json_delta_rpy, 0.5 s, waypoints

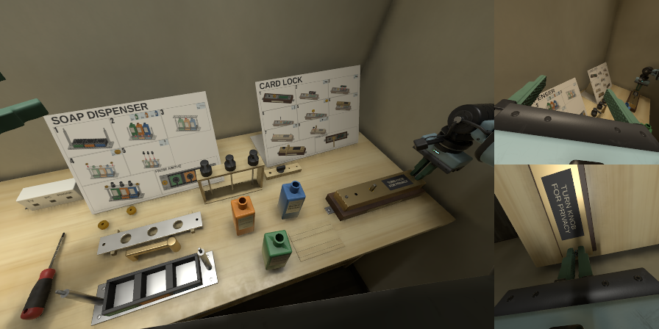R 496 -595 75, -1 0 -100, 99 17 0, 8. L 474 284 421, 76 -65 -7, -65 -75 -14, 110. Base. Head -7 48. Camera 183 -10 551, 66 -8 -74, -13 -99 0

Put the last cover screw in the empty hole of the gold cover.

{"right": {"position": {"x": 0.4, "y": -1.1, "z": -0.3}, "rotation": {"roll": -0.1, "pitch": -0.4, "yaw": 2.0}, "grip": 0.21}, "left": {"position": {"x": -0.1, "y": 0.0, "z": 0.2}}, "base": {"forward": -0.2, "left": 0.0, "turn_left": 0.0}}
